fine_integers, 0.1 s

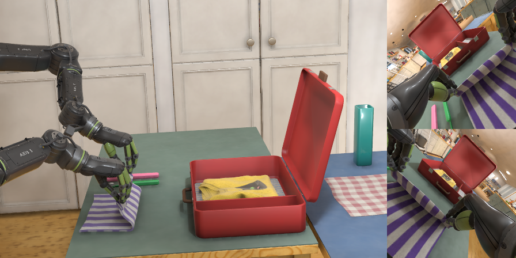R 519 -141 87, 27 6 -96, 94 21 28, 0, tips 14 41 125, 21 52 126, 1 51 126, -12 47 121, -28 49 109. L 524 64 87, 28 -5 -96, -94 20 -28, 0, tips 15 -41 125, 21 -53 126, 3 -50 125, -12 -47 122, -27 -49 109. Base. Camera 677 -1596 672, 2 96 -28, 100 -4 -5
51858,-14135,8670,18431,22959,3240,0,1407,4101,12468,2109,5227,12619,130,5080,12562,-1228,4708,12147,-2764,4898,10929,52445,6387,8699,-18510,22858,-3253,0,1545,-4059,12485,2120,-5255,12629,327,-5013,12486,-1215,-4678,12154,-2715,-4921,10931,0,0,0

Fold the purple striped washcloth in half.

50581,-14146,8377,18352,22663,3570,0,1990,7922,10345,1901,2888,11511,450,3962,11968,-1229,4806,12151,-2728,4921,10928,51255,6495,8412,-18384,22539,-3467,0,2034,-7946,10285,1877,-2804,11419,478,-4041,11933,-1215,-4672,12154,-2749,-4947,10930,-7,-5,0
